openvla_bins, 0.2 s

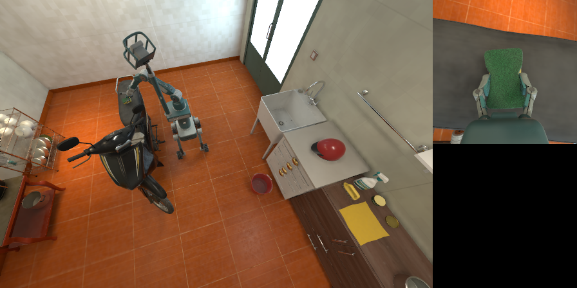R -1141 -562 1940, -64 49 59, -44 -87 24, 46. Base. Camera 1493, 0 -47 -88

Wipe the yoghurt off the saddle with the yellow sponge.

128 128 128 128 128 128 163 128 128 128
